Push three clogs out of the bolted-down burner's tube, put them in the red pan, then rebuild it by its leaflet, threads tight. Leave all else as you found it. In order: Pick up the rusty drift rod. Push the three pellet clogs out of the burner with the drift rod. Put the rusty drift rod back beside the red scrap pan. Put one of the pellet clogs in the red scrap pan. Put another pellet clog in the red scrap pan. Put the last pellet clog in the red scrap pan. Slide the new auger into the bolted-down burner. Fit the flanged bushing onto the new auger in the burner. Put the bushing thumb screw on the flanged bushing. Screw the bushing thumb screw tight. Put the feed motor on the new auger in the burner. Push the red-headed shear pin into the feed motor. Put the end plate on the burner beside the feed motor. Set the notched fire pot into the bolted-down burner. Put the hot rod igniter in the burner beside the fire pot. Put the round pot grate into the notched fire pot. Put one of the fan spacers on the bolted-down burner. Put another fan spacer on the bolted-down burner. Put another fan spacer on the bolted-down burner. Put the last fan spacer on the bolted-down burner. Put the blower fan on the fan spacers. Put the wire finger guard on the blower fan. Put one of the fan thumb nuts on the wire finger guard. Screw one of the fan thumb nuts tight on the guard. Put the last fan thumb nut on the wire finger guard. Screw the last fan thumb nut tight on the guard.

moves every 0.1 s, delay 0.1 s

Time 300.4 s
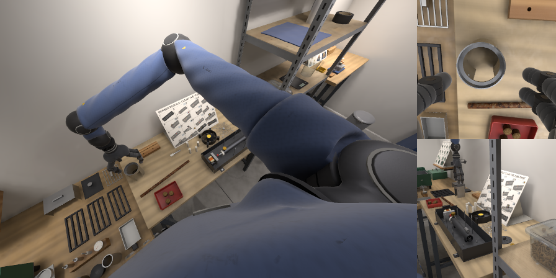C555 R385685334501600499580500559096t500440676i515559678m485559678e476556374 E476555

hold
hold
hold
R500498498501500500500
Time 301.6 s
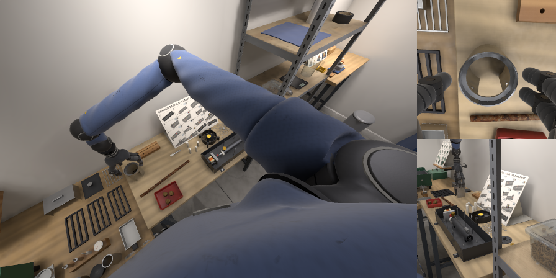C555 R384696334501600500581500559096t500440676i515559678m485559678e473564372 E476555

R500505499
hold
Rt500505500i500495500m500495500
hold
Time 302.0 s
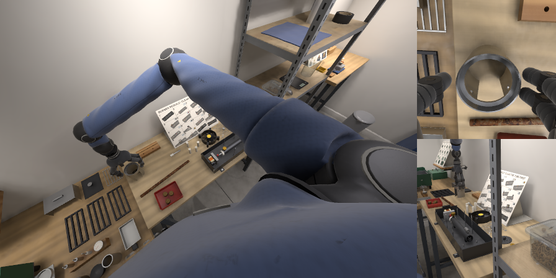C555 R384698334500600500581500559095t500440676i515558678m485558678e473565372 E476555

Rt500505500i500495500m500495500
Rt500503500i500495500m500495500
Rt500504500i500495500m500495500
Rt500504500i500495500m500495500
Rt500505500i500500501m500500501
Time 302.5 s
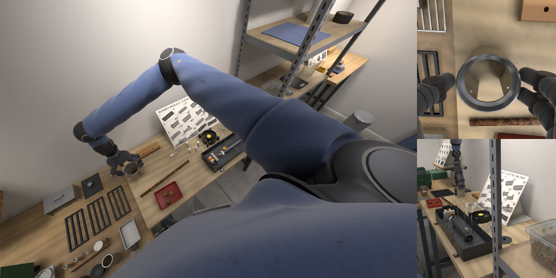C555 R384698334500600500581500559084t500446676i515552678m485552678e473565372 E476555

Rt500501500i500499500m500499500
Rt500509500i500493500m500493500
Rt500517498i500485498m500485498
Rt500523497i500481498m500481498
hold
Rt500523496i500480498m500480498
hold
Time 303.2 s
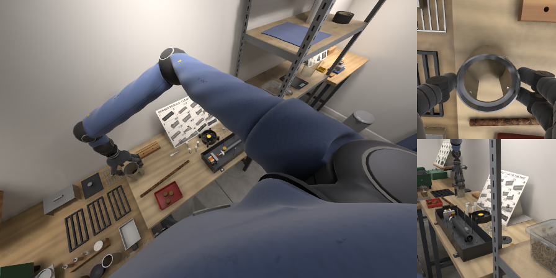C555 R384698334500600500581500559078t500450677i515550678m485550678e473565372 E476555

hold
R500487499
R502475500
R513466504500503500500
R528466509500507500500e526479519
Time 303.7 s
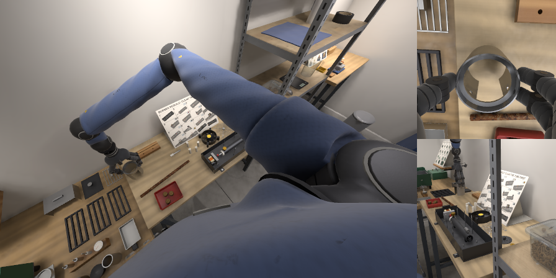C555 R386690334500600500582500558078t500449677i515550678m485550678e476560374 E476555

R542474516500510500500e540482525
R551486520500512500500
R555491522500513499500
R555493521500514499500
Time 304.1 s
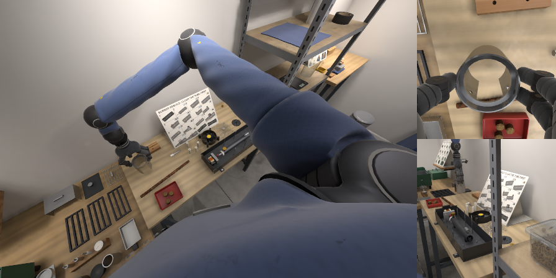C555 R406683342500600501590500543078t500449677i515550678m485550678e495555385 E476555

R553491521500514499500
R553491520499513499500
R552491520500513499500
R553492520500513499500e557495514
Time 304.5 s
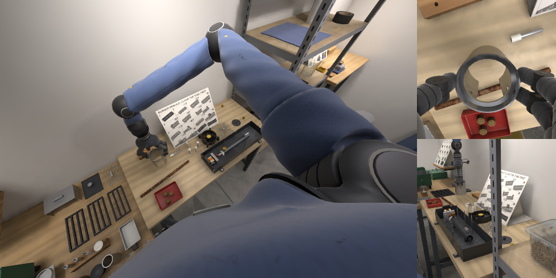C555 R429680352500600500597500524078t500449677i515550678m485550678e519554393 E476555

R553492520500513499500e556493512
R553492520500514499500e557493509
R553491520500514499500e560495507
R552490521500513500500
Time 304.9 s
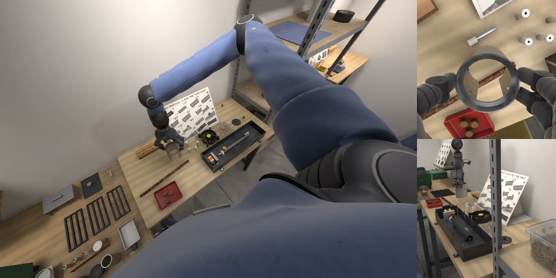C555 R452676361500600500600500503078t500449677i515550678m485550678e544550397 E476555

R553493519500513499500e562494501
R553492520500513499500
R552491520500513499500
R552491520500513499500
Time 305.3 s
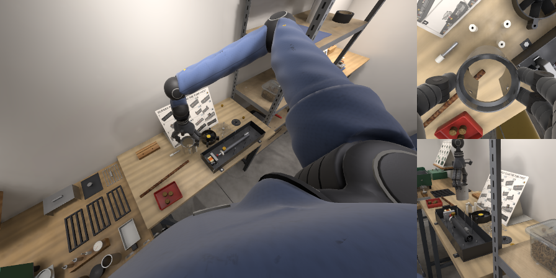C555 R475674370500600500599500484078t500449677i515550678m485550678e570548396 E476555

R553491521500513499500
R553491521500513499500e561493485
R553491520500514500500e559492483
R552491520500514499500e560496480
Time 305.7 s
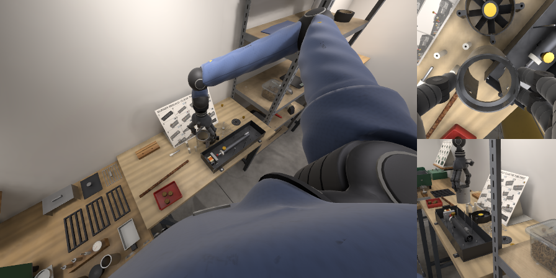C555 R498670379500600500593500464078t500450677i515550678m485550678e597544390 E476555

R552490520500513499500e556496478
R553493519500513499500e555500475
R552490521501513500500e555497472
R553492520500513499500e552500471
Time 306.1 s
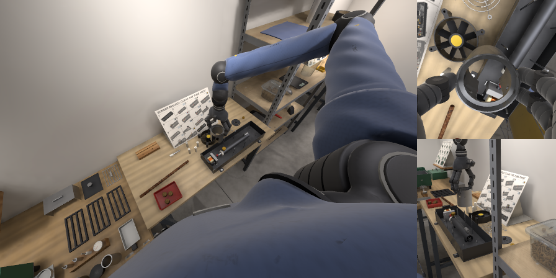C555 R520669388499600500585500447078t500449677i515550678m485550678e620544379 E476555

R553490521500513499500e548499470
R552491520501514499500e543500470
R552491520501514499500e542500469
R552491520500513499500e539503469
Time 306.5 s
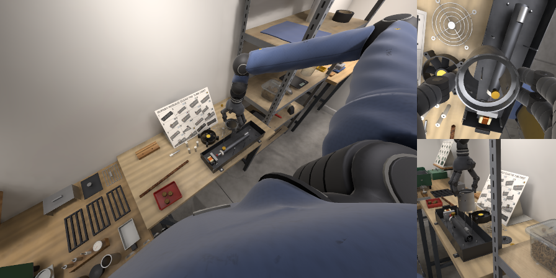C555 R543665398500600500572500431078t500449677i515550678m485550678e639544366 E476555

R553491521500513499500e536504469
R553491520500513499500e533502470
R553490520501513499500
R551493520501513499500
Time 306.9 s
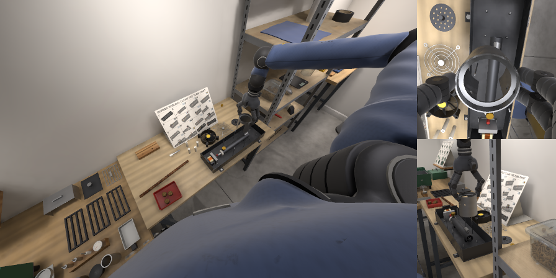C555 R566663407500600500557500418078t500449677i515550678m485550678e653545353 E476555

R544505517501512499500
R534517513500509499500
R520528507500505499500
R507533503
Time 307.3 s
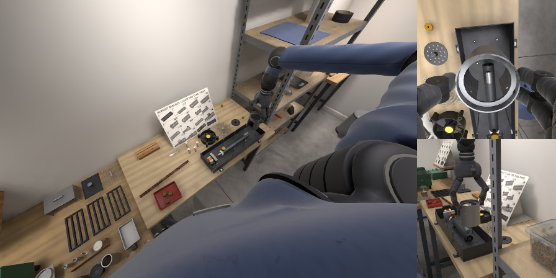C555 R581670413500600499545499411078t500449677i515550678m485550678e658549347 E476555

R500529500e496506506
R498522498501500500500e496503505
R499511497
hold
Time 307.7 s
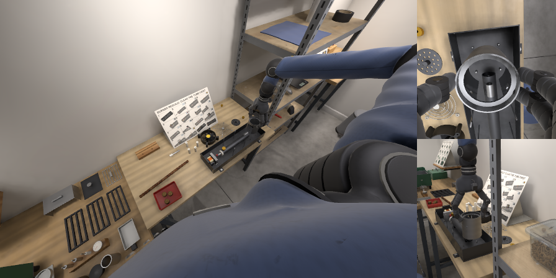C555 R582680413500600499545499411078t500449677i515550678m485550678e657550349 E476555

R499497498501500500500
hold
R499499499
R499506499
